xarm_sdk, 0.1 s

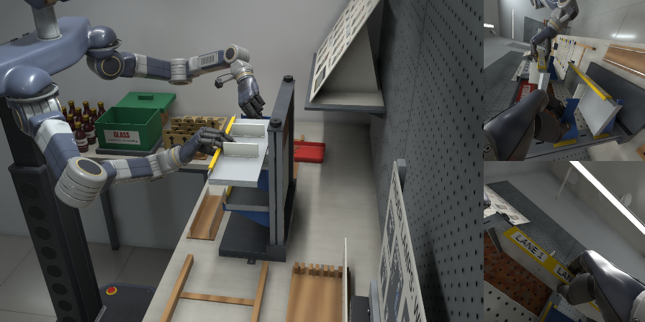R 576 -116 303, 98 1 -20, 19 7 98, 2, tips 15 37 124, 20 55 125, 4 54 125, -12 52 121, -27 57 108. L 618 156 259, 59 -11 -80, 10 99 -6, 0, tips 15 -41 123, 23 -52 125, 6 -51 125, -10 -43 56, -22 -42 51. Base. Camera 835 -1239 912, -17 85 -50, 98 18 -4
right.set_servo_cartesian([576.3, -116.1, 303.3, 101.3, 3.8, 91.6])
right.set_gripper_position(19)
right.move_thumb(14.7, 37.2, 124.0)
right.move_index(19.6, 54.8, 124.7)
right.move_middle(4.4, 53.8, 125.4)
right.move_ring(-12.1, 52.0, 121.1)
right.move_little(-27.4, 56.8, 108.1)
left.set_servo_cartesian([618.2, 155.7, 259.4, -175.9, 36.4, 176.6])
left.set_gripper_position(0)
left.move_thumb(14.7, -40.5, 123.1)
left.move_index(23.2, -51.9, 125.0)
left.move_middle(6.3, -51.4, 125.2)
left.move_ring(-10.0, -43.2, 55.6)
left.move_little(-21.8, -41.7, 50.6)
base.move(0.0, 0.0, 0.0)

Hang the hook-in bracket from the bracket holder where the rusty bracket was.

right.set_servo_cartesian([575.6, -116.2, 304.5, 101.0, 3.8, 91.6])
right.set_gripper_position(0)
right.move_thumb(18.5, 82.1, 96.0)
right.move_index(19.3, 31.9, 113.1)
right.move_middle(4.4, 42.8, 120.3)
right.move_ring(-11.3, 48.7, 119.7)
right.move_little(-26.6, 54.9, 107.5)
left.set_servo_cartesian([619.3, 156.0, 258.1, -176.0, 36.5, 176.4])
left.move_thumb(20.7, -81.1, 96.6)
left.move_index(17.7, -28.9, 112.3)
left.move_middle(4.0, -29.2, 110.1)
left.move_ring(-10.2, -43.2, 55.3)
left.move_little(-21.4, -41.7, 50.6)
base.move(0.2, 0.1, 0.0)
